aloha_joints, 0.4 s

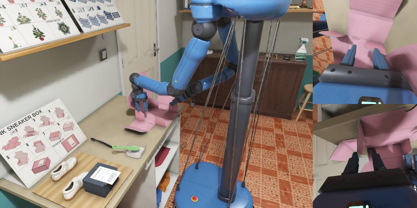R joints -48 -31 109 -48 -52 72, 347 -115 82, 76 -3 -65, 4 100 0, 39. L joints -16 19 76 2 -105 -76, 492 90 98, -18 1 -98, 98 -4 -18, 49. Torso joints 795. Base. Camera -153 1226 807, 38 -80 -46, -91 -41 -3
[-0.274, 0.326, 1.329, 0.043, -1.831, -1.328, 0.52, -0.833, -0.545, 1.902, -0.834, -0.909, 1.258, 0.42, 0.795, 0.000, 0.000, 0.000]

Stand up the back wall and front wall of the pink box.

[-0.272, 0.328, 1.316, 0.040, -1.830, -1.358, 0.52, -0.977, -0.517, 1.765, -0.929, -0.964, 1.490, 0.32, 0.795, 0.000, 0.000, 0.000]
